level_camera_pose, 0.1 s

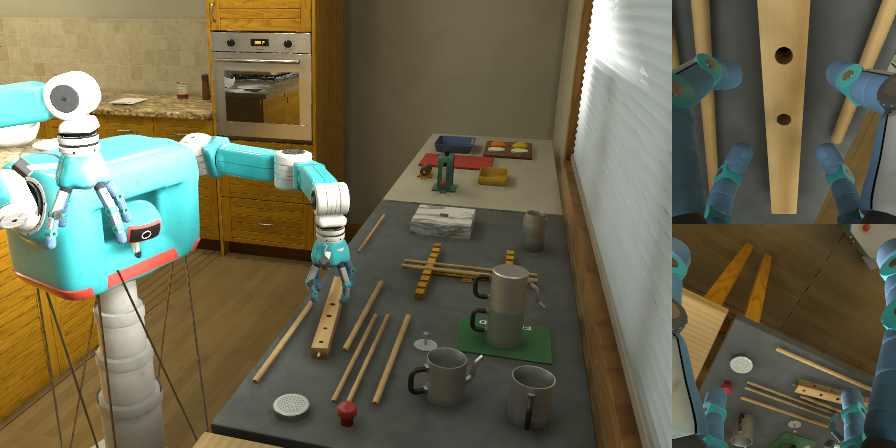R -398 344 960, 0 100 0, 52 0 85, 126, tips 0 -73 123, 72 0 123, 0 72 123, -72 0 123. L -11 595 1246, 0 100 0, -79 0 -61, 69, tips 0 42 123, 41 0 123, 0 -41 123, -42 0 123. Base. Camera 664, 0 33 94, 100 0 0
R401586490500600500552500585126t500500500i500500500m500500500r500500500 L497649562500600500421500439069t500500500i500500500m500500500r500500500 B500500500

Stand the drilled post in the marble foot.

L497651562
